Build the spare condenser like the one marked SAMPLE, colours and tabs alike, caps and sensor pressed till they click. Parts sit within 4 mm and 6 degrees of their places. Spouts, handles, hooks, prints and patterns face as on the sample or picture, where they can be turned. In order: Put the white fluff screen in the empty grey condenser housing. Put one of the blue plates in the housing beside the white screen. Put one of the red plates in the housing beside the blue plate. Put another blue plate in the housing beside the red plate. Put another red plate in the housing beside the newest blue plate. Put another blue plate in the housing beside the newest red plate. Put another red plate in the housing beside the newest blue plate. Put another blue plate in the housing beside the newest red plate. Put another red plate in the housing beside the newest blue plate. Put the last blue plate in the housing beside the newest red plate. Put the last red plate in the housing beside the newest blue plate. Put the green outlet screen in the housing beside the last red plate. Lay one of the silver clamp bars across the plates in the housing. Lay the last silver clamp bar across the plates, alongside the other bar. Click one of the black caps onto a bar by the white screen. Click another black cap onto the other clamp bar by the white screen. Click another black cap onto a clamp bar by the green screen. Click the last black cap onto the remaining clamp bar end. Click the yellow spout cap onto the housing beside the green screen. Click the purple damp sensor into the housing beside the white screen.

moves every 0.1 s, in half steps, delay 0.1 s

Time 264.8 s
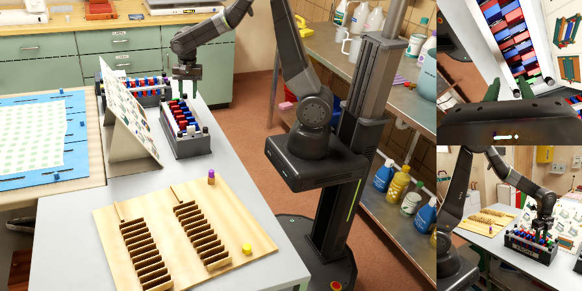C535 R474668566500600500400500502040e538549533

R541498372500498500500
R539498372498496499500
R539498372498496499500
R539500372
R540500370498496499500
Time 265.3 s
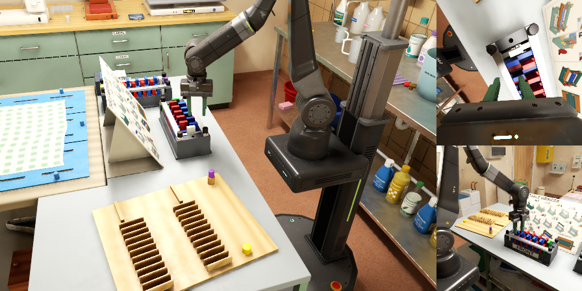C535 R485667532500600501400500499040e550544519

R538498369
R537498371498496499500
R537500371500496500500
R537500371498494499500
R537500371498494499500
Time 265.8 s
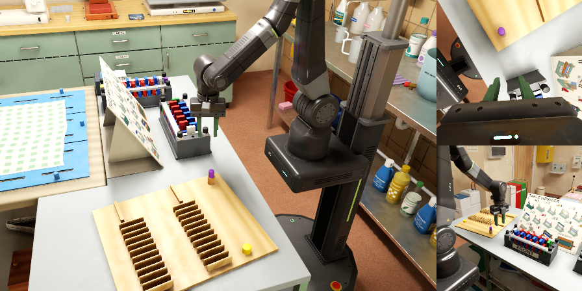C535 R496667494500600501400500494040e558542509

R537498371497496501500
R537500371497496501500
R537500371498496499500
R537500371498496499500
R536498369498496499500
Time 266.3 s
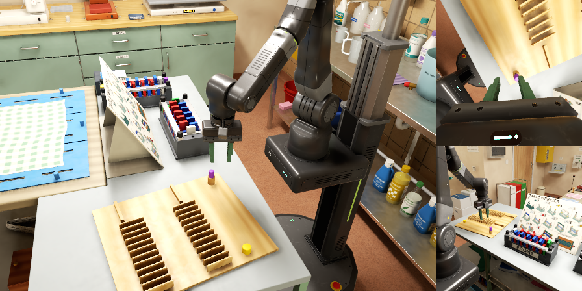C535 R505668463499600501400499491040e561544498

R535498371
R535500371498498499500
R537510371498498499500
R537524371498498499500
R534542381
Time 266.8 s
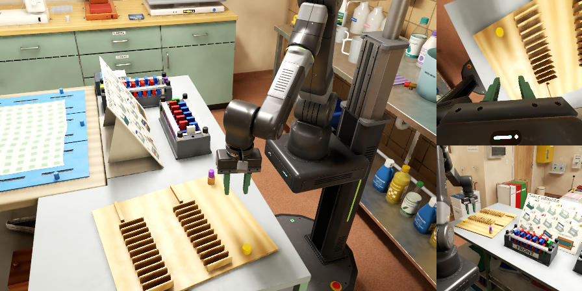C535 R516671425499600501401500489040e561549480

R530564394
R522576417
R515574444498498499500
R506554470
R502532488
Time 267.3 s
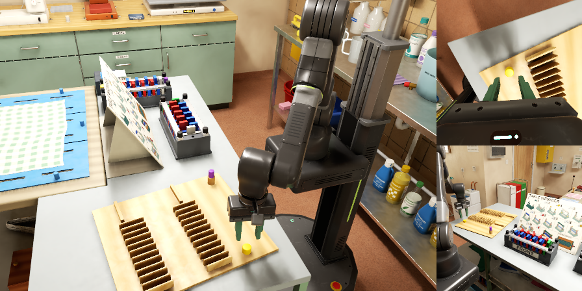C535 R521688409500600500401500488040e559561460

R501514498
hold
hold
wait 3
R499498504
hold
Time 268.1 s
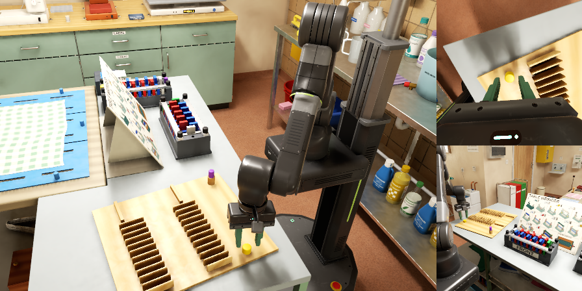C535 R520689409500600500401500488040e558562459

R501498504
hold
hold
R499506502
R499516502
R501526503
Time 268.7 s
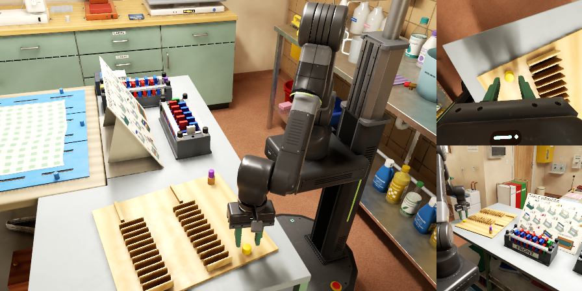C535 R520691409500600500401500488040e558563458

R501530503
R501524503
R501512503500500500460
R501504503
hold
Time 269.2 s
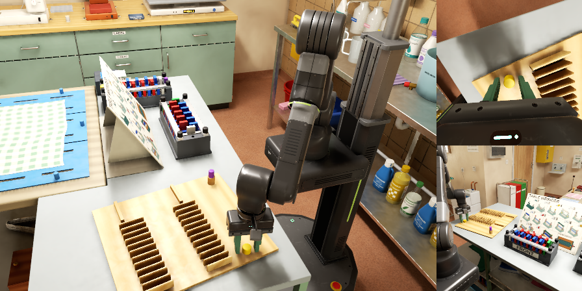C535 R520696409500600500401500488040e557566455

hold
hold
hold
R499496502
R498484506
R497466514
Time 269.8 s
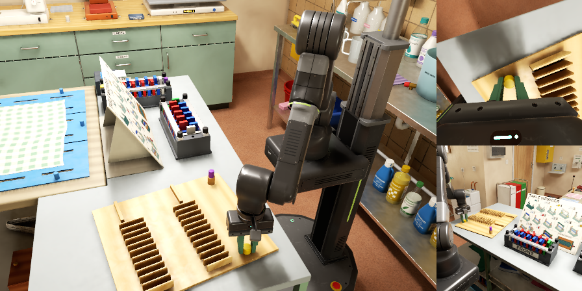C535 R520695409500600500401500488023e557565456

R490434535
R480406559
R469398591
R461408614
R458432625
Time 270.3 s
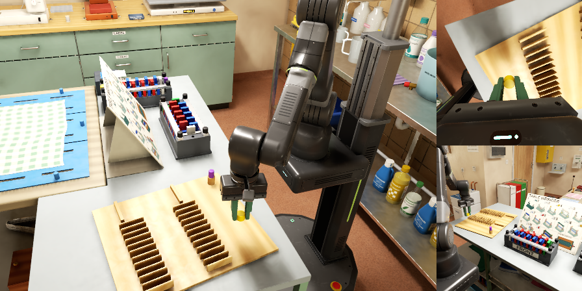C535 R514673428500600499401500488023e559551478

R454458628
R454480630
R454494630
R454500630502498501500
R453500632
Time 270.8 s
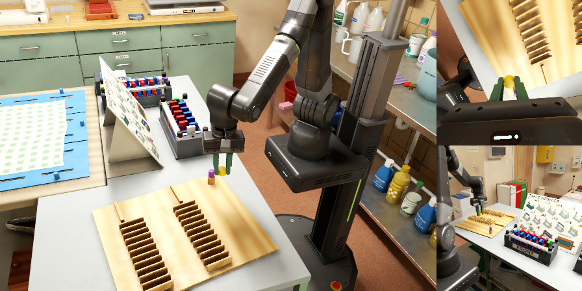C535 R500667465500600499401500487023e559544496

R453500632
R453500632
R454500630502498501500
R452502629
R451502631
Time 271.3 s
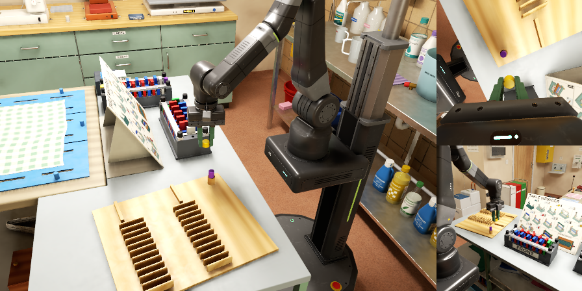C535 R489667496500600499401500486023e554543508

R453502632502498501500
R453500632
R452500629
R454502630
R454502630
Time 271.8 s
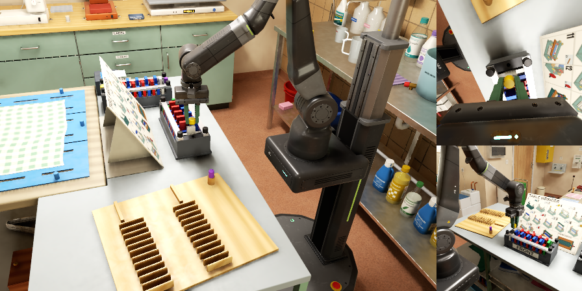C535 R477667531500600499401500486023e544546519

R453500632502498501500
R453500632
R452502629
R453502626
R458502617
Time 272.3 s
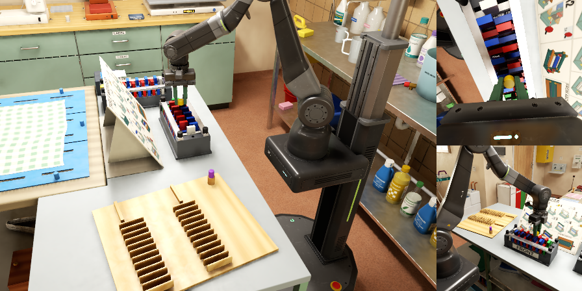C535 R464667565500600499401500485023e531553534

R466502600
R476502572
R485502544
R494502519
R498500506
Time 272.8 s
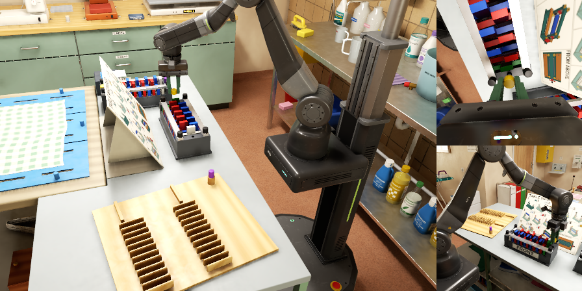C535 R458668583500600500401500485023e524559542

hold
R503498499
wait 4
R503498497
R504498495
hold
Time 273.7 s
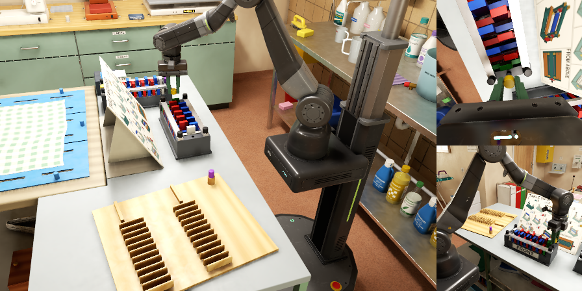C535 R458668583500600500401500485023e524559542

hold
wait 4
R503504499
R504512499
R503522499
R503528499
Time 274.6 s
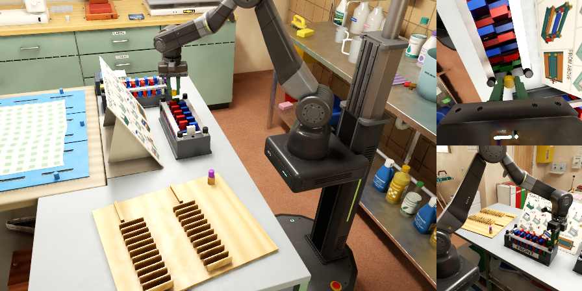C535 R458671582500600500401500485023e523559543

R503528499
R503520499
R503512499
hold
R502500501
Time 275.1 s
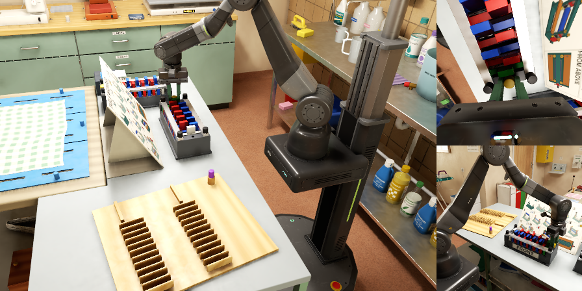C535 R458676582500600500401500485023e521561543

hold
hold
hold
R503504499
R503510499
R503518499
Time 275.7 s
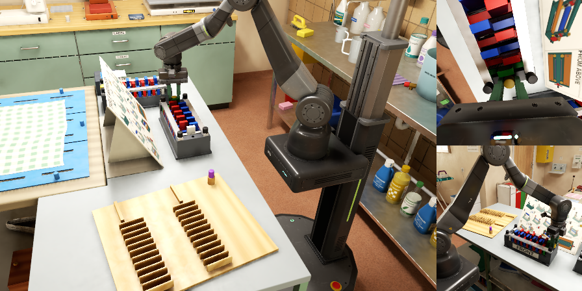C535 R458677583500600500401500485023e520562544

R503524499
R503528499
R503530499
hold
hold
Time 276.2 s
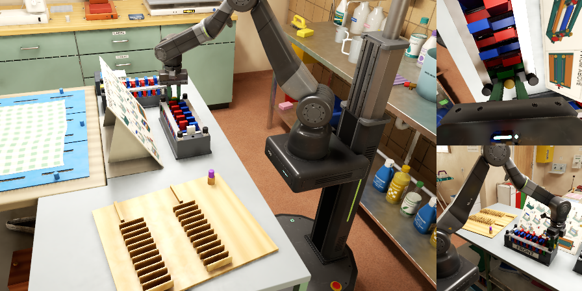C535 R458678583500600500401500485023e519562544

R503522499
R503518499
R503510499
R503502499
R503498499
R503496499
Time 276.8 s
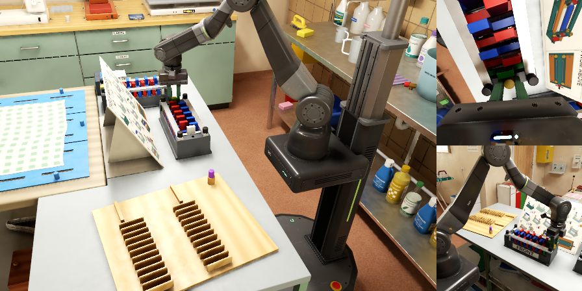C535 R458678583500600500401500485023e520562544

hold
hold
R503494499500500500517
hold
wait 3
R503498499
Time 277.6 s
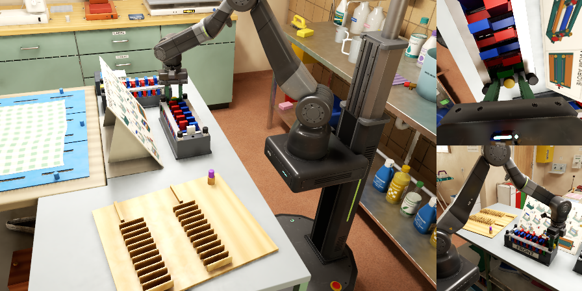C535 R458677583500600500401500485040e520562544

R503492499
R503476499
R503462497
R505454491
R510462476500500500496
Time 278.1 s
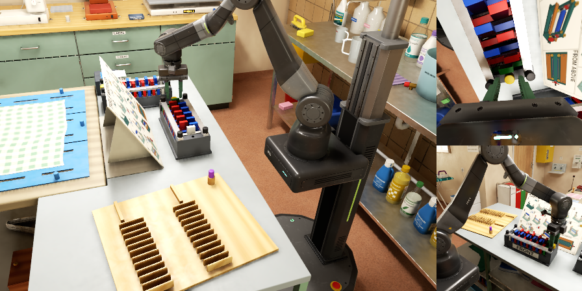C535 R458669581500600500401500485040e523559542

R519478451
R531492422500498500500
R542496396500496500500
R547498381500496500500
R549498375500496500500
